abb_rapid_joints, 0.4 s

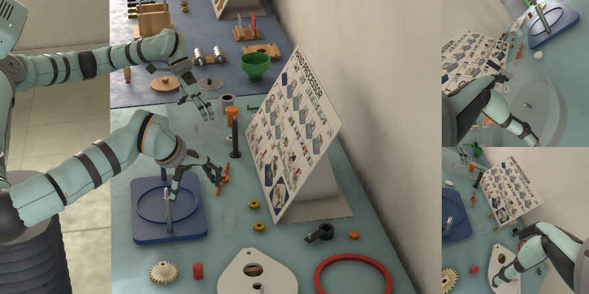R joints 100 99 -67 102 128 -76 25, 541 -348 231, 0 0 -100, 91 42 0, 81, tips 13 -10 103, 18 89 104, 3 89 105. L joints 61 56 -24 86 114 -94 -2, 600 240 65, 0 1 -100, -50 87 1, 81, tips 12 21 96, 18 -110 90, 3 -119 88. Torso joints 155. Base. Camera 444 -1502 1082, 11 83 -55, 99 -16 -4
T_ROB_R: MoveAbsJ [99.6,99.2,-67.4,101.8,127.9,-75.6,25.1], vmax, fine, tool0;
T_ROB_R: g_MoveTo 80.6;
T_ROB_R: Set_thumb [12.6,-10.3,103.3];
T_ROB_R: Set_index [17.8,89.0,104.3];
T_ROB_R: Set_middle [3.4,89.5,105.3];
T_ROB_L: MoveAbsJ [60.9,56.4,-24.1,86.3,114.2,-93.8,-1.7], vmax, fine, tool0;
T_ROB_L: g_MoveTo 80.6;
T_ROB_L: Set_thumb [12.2,20.9,95.5];
T_ROB_L: Set_index [17.9,-110.1,90.1];
T_ROB_L: Set_middle [3.0,-118.6,87.6];
Set_torso [155.3];
Set_base [0.0,0.0,0.0];

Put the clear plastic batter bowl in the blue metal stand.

T_ROB_R: MoveAbsJ [99.6,99.1,-67.2,101.8,127.6,-75.8,25.3], vmax, fine, tool0;
T_ROB_R: Set_thumb [12.6,-10.2,103.3];
T_ROB_L: MoveAbsJ [62.7,57.2,-24.7,86.3,116.0,-95.5,-0.5], vmax, fine, tool0;
T_ROB_L: Set_thumb [13.6,29.2,89.9];
T_ROB_L: Set_index [17.8,-110.1,90.0];
T_ROB_L: Set_middle [2.7,-130.2,76.8];
